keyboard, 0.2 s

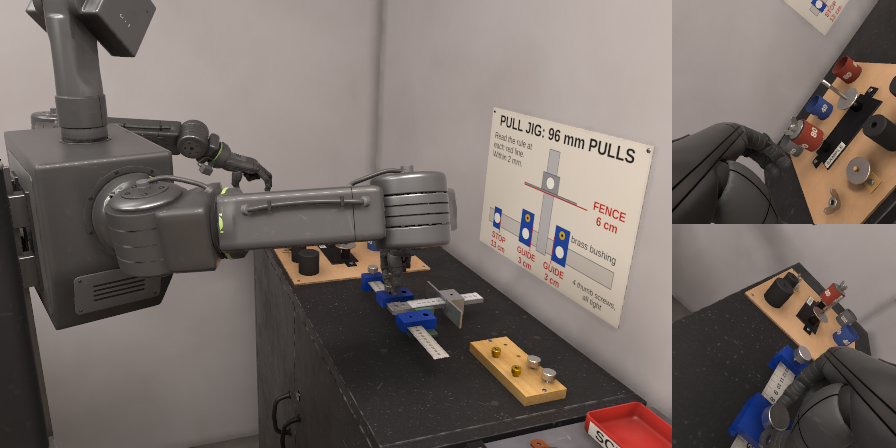R 116 479 1028, 1 100 0, -31 0 95, 11, tips 13 24 104, 12 57 106, 6 37 59, -8 34 53, -18 34 47. L -196 400 1389, 19 94 28, -94 26 -23, 53, tips 12 -6 104, 20 -72 105, 5 -72 106, -8 -34 56, -18 -33 50. Base. Camera 561, 1 33 95, 100 -2 0

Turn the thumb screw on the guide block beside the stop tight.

R> z4 thumb -5 -1 0 index 4 0 0
